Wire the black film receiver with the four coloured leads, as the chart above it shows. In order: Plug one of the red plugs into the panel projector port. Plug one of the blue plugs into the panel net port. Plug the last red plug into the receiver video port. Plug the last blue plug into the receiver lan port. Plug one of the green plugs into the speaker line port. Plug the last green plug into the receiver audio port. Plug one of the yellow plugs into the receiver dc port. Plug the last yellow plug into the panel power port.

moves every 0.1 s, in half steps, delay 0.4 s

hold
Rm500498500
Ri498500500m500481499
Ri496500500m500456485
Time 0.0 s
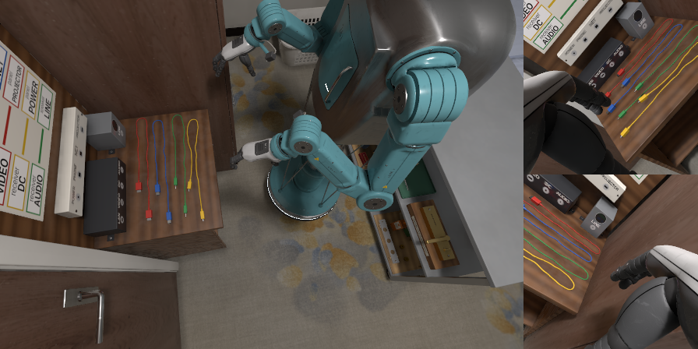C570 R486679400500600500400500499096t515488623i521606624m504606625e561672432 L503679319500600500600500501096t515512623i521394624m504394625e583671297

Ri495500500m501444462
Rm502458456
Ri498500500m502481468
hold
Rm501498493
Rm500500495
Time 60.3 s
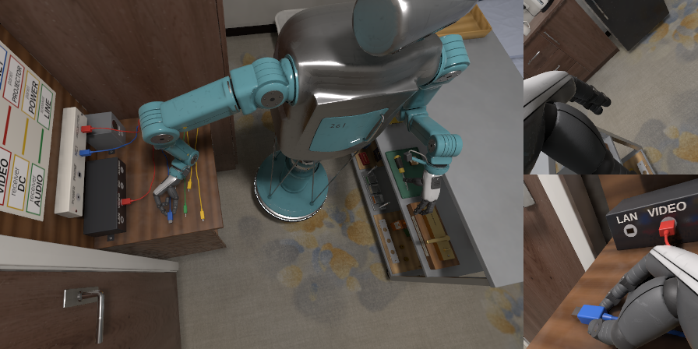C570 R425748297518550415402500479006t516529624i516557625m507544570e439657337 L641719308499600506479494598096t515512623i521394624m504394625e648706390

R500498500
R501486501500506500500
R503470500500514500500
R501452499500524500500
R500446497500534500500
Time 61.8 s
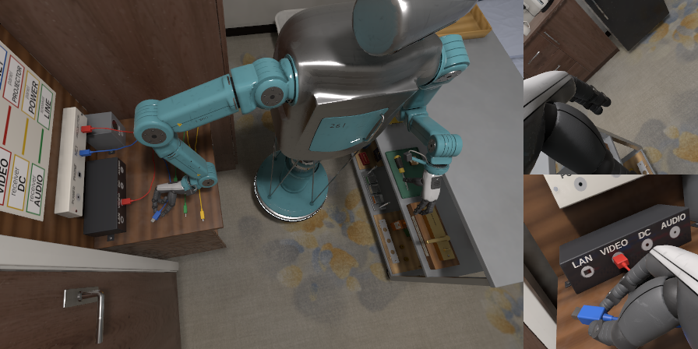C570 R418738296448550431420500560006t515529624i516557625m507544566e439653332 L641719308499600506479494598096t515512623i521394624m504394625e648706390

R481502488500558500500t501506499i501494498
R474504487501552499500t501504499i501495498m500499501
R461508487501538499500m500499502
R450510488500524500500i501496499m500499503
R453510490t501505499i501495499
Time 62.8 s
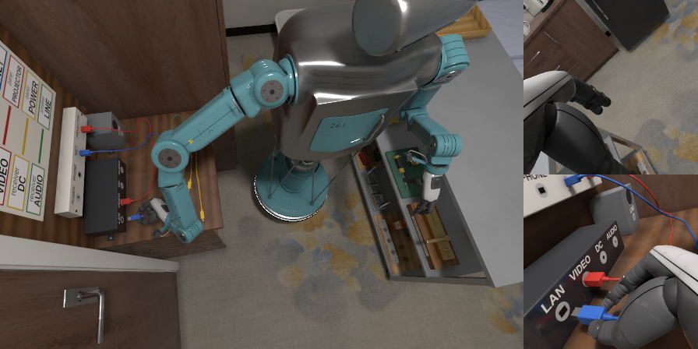C570 R401740292416550480477500597006t516529624i516557626m507544566e448664320 L641719308499600506479494598096t515512623i521394624m504394625e648706390

Rt501505499
R497500500500502500500
R490500499496506499500
R487500499
R486500498
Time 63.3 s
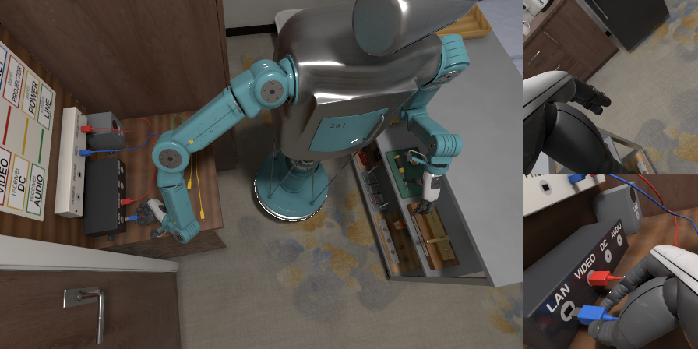C570 R400740292416550480476500597007t516528624i516557625m507544566e448664320 L641719308499600506479494598096t515512623i521394624m504394625e648706390

R489500498500502500500
R491500498
R493500499
R493500499
R493500499
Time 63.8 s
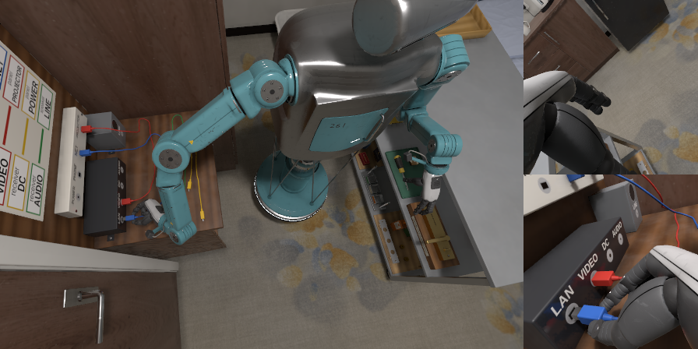C570 R397740292416550481480502598006t516529624i516557625m507544566e448665320 L641719308499600505479494598096t515512623i521394624m504394625e648706390

hold
Rt501507499i501495499
Rt501508498i501494498m500501499
Rt501508498i501492498m500501498
Rt501509498i501490497
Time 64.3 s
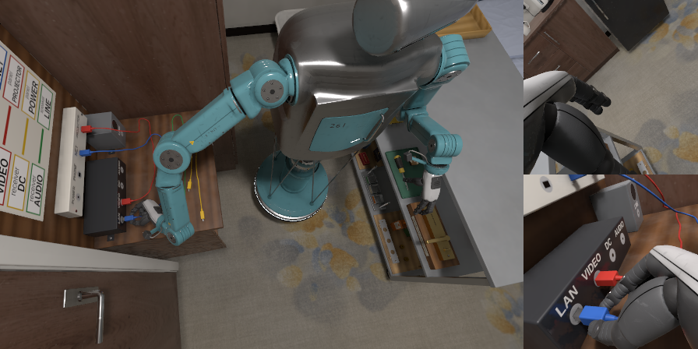C570 R396740291416551482480502598006t516529624i516557625m507544566e449665320 L642719308499600505479494598096t515512623i521394624m504394625e648706390

Rt502513496i502486495
Rt503524492i505476489
R496500499499502499500t505535485i507466481
R494498498496504499500t504535484m500500499
R490498496493506499500t505535483i508465480
R487498497493504499500t505535484
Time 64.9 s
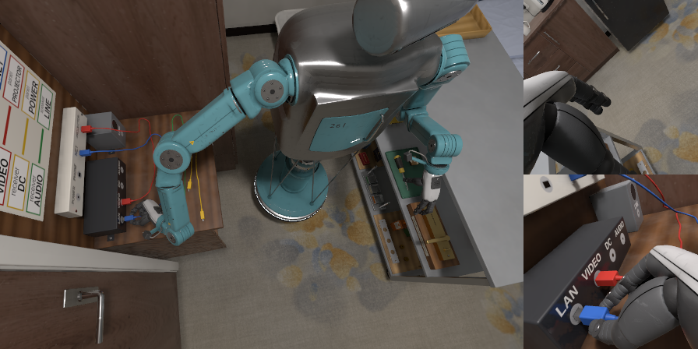C570 R396740292416551482480502598005t516530624i516556625m507545565e449665320 L641719308499600505479494598096t515512623i521394624m504394625e648706390

R484498494494502500500m500500499
R483498495
R478500494
R476500494500500500500
R474498493
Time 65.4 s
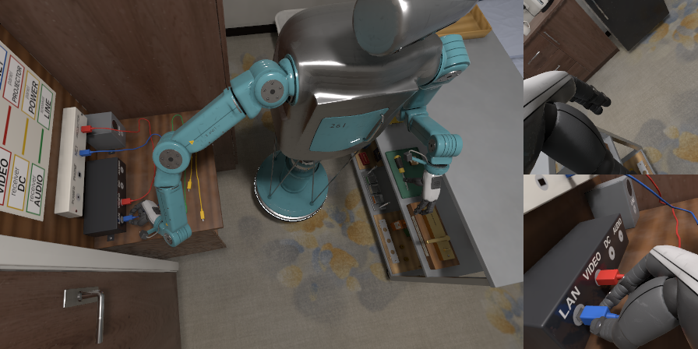C570 R395740291416551482483507598004t515532624i516557626m507545563e448665320 L642719308499600505479494598096t515512623i521394624m504394625e648706390

hold
R481498494t505534484i508464479
hold
R486500495
R490500499503496503500
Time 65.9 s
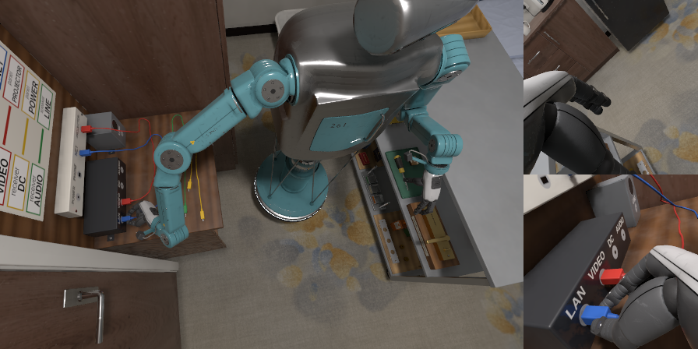C570 R394740290416551483484507598004t514532623i516557626m507545563e449665319 L642719308498600505479494598096t515512623i521394624m504394625e648706390

R494502500507494504500
R496502502
hold
hold
R500500500500500500500
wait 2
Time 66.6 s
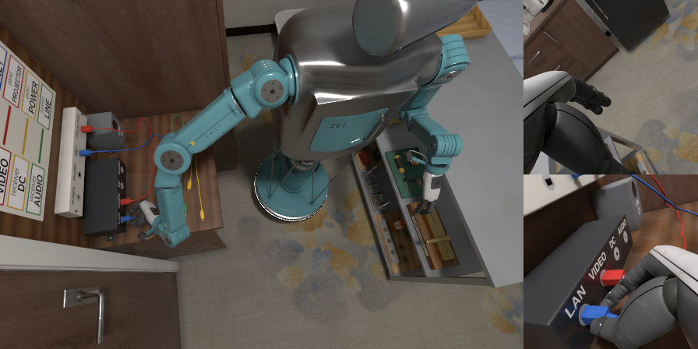C570 R394740291416551482482504598004t515532624i516557626m507545563e449665319 L641719308499600505479494598096t515512623i521394624m504394625e648706390

hold
Rt503530487i506469483
R497500500t501513496i502486495
R494500500t500499500i500501500
R493500499500498500500t500499500
Rt500499500i500502500
Rt501498500i500501500
Rt500496500i499504500m500500501
Rt500491500i499513499m500499505
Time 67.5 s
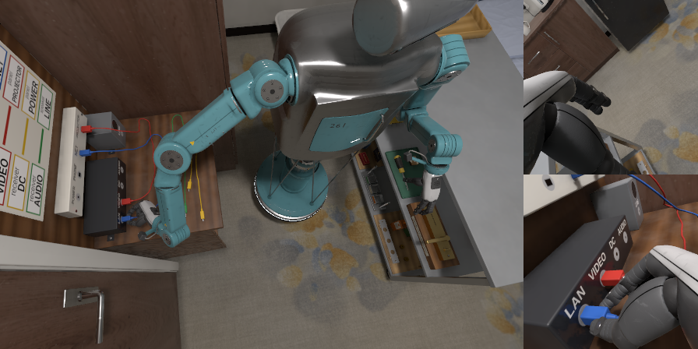C570 R394740291416551482482504598006t515530624i516558626m507545563e449665319 L642719308499600505479494598096t515512623i521394624m504394625e648706390

Rt500487500i499516499m500499504
Rt500486500i500517499m499499507
Rt500491500i500511500m499500506
Rt500497500m499500506
hold
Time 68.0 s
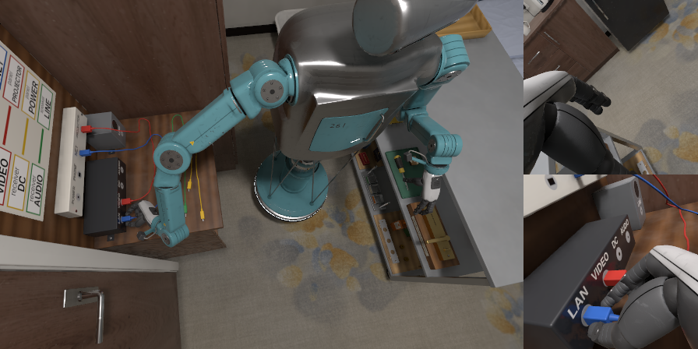C570 R393740291416551482481504598020t515521624i515570625m507544567e449665319 L641719308499600506479494598096t515512623i521394624m504394625e648706390

hold
hold
hold
hold
hold
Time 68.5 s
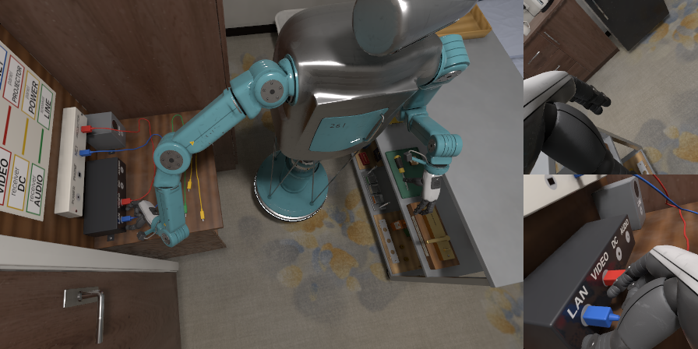C570 R393740291416551482481504598033t515513624i515580625m506544574e449665319 L641719308499600506479494598096t515512623i521394624m504394625e648706390

R501500501
R514488502
R532474507
R542464521501488501500
R548460542501472501500
R545462561501460501500
R537470573500450503500
R529476579500442503500
R526480582500438500500
